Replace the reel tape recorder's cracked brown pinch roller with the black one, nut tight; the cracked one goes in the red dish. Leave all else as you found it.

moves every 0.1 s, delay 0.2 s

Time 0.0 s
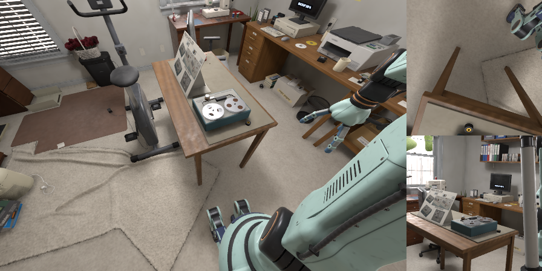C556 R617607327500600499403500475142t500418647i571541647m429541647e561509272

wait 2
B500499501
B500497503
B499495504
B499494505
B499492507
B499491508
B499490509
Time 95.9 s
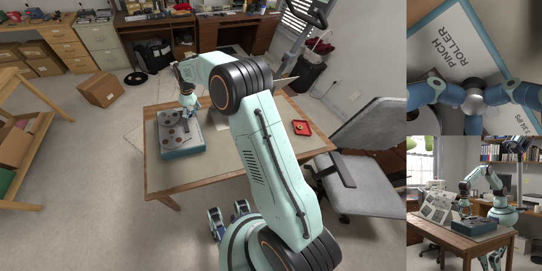C556 R480640383500600500566500425020t500482631i515509632m484508632e518544312

hold
Rt500504498i494495496m507496496
Rt500502499i498499499m502498499
R499500500500498500500t500499500i501501500m499500500
R499500500500494500500t500497500i502502500m497502500
R500500500500487500500t500496500i502501500
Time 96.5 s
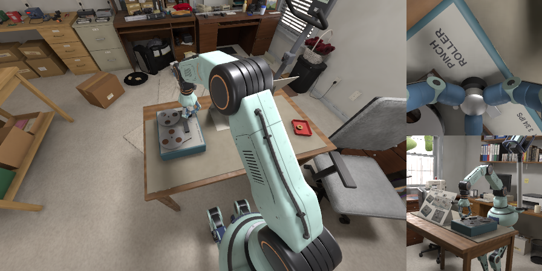C556 R480640383500600500565500424021t500481632i516509632m484508632e518544312

R500500500500469500500
R500500500500451499500t500499500
R500500500500444499500
R500500500500442500500i501501500m499501500
R500500500500441500500
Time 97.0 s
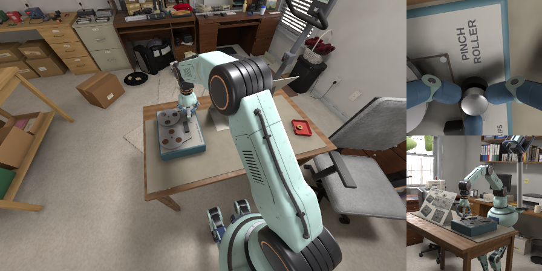C556 R480640383500600500595500470027t500478632i518511632m481510632e518544312

R500500501501441500500i501501500
R500500501501441500500
R501500500500441500500t500499501i501500500m500501501
R501500500500441500500
R500500500500441500500
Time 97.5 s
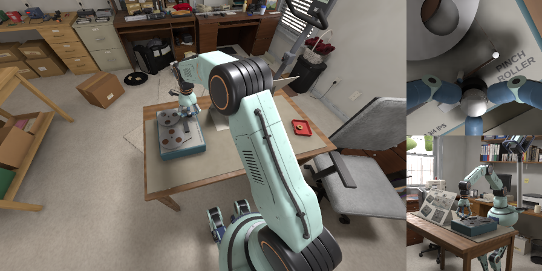C556 R480640383500600501570500572029t500478632i519512632m480511632e518544312

R500500500500442499500
R500500500500441499500
R499500500500441500500
R500500500500442500500
R500500500501442500500
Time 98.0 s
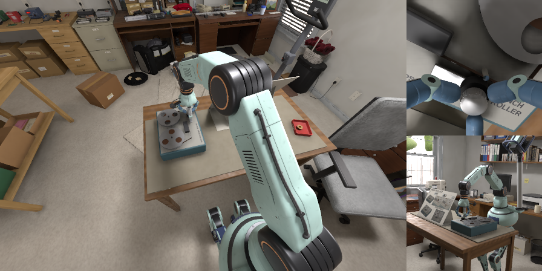C556 R480640383500600500466500594030t500477633i520511632m480512633e518544312

R500500500501441500500
R500500500500441500500
R500500500500441499500
R500500500500441499500
R500500500500442500500
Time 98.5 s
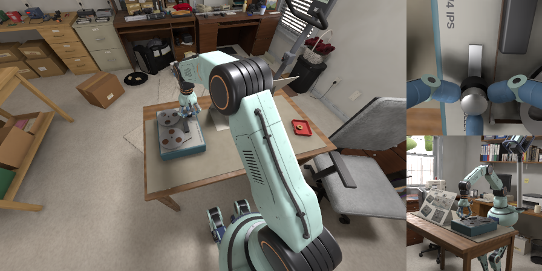C556 R480640383500600500401500511030t500477633i520511632m480512633e518544312

R500500500501442500500
R500500500501442500500
R500500500500440500500
R500500500500441499500
R500500500501442500500
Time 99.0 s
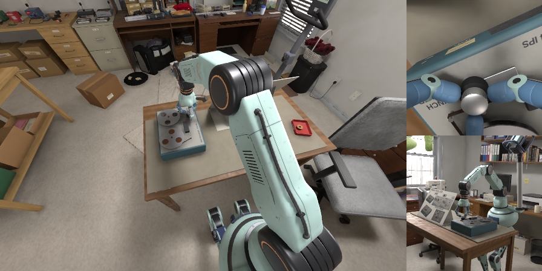C556 R480640383500600500446500416030t500477633i520511632m480512633e518544312

R500499500501445500500
R500499500500465500500
R500500500500488500500
hold
hold
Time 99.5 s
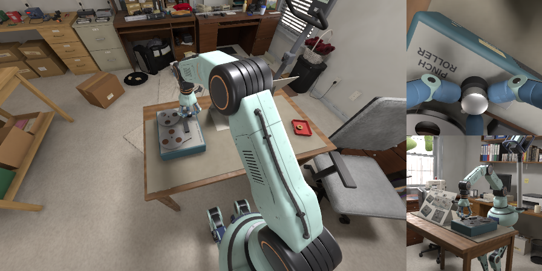C556 R480640383500600500529500404030t500477633i520511632m480512633e518544312

R500500499500501500500t500505500i496498500m504497500
hold
Rt500505500i496498500m504497500
R500500500500501500500t500499500i496498500m505497500
R500500500500503500500t500500499i498499499m502499499
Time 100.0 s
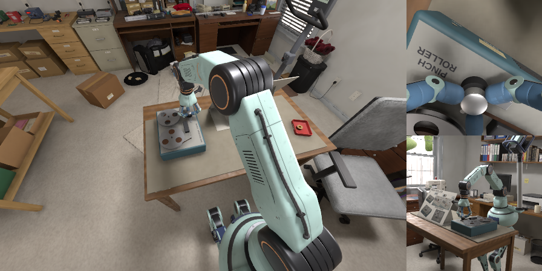C556 R480640383500600500528500404023t500481633i517510633m483510633e518544312

R500500500500508500500t500504497i494497496m506497495
R500500500500528500500t500508495i491495493m509494492
R500500500499548500500i490494493m510494493
R500500500499557500500
R500500500500559500500
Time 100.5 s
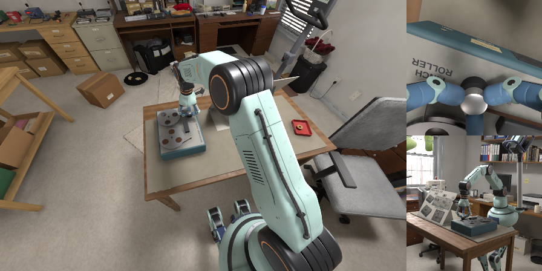C556 R480640383500600500498500400020t500481632i516509632m485509632e518544312

R500499500500559500500
R500499500500560500500
R500500500500559501500
R500500500500560501500
R500500500499559500500
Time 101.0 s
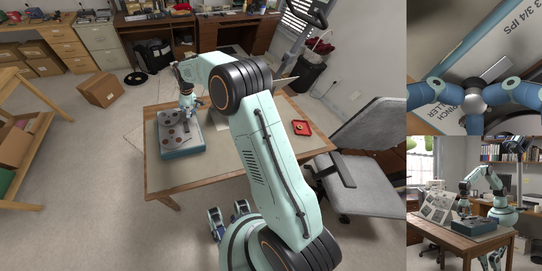C556 R480640383500600500409500457020t500482632i516508632m485509632e518544312

R500500500499559500500
R500500500500559500500t500506497m509493494
R500500499500560500500
R500500499500560501500
R500500499500559501500
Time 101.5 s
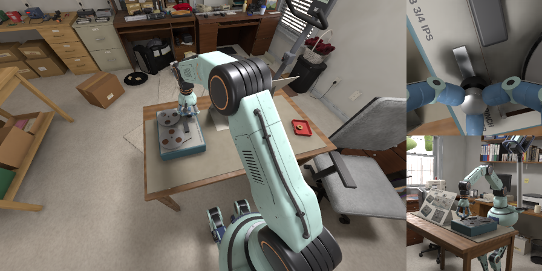C556 R480640383501600500422500563020t500482632i515508631m485509632e518545312

R500500499500559500500
R500500499499559500500
R500500499500559501500
R500500499500559500500
R500500499500560500500
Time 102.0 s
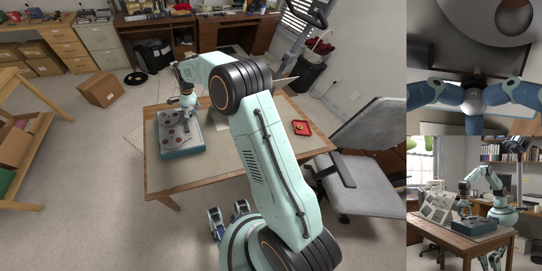C556 R480640383500600500523500597020t500482632i515509631m485509632e518545312

R499500500500559500500
R499500499500560501500
R499500500500560501500i491495494m509492493
R499500500500559500500
R499500500500559500500
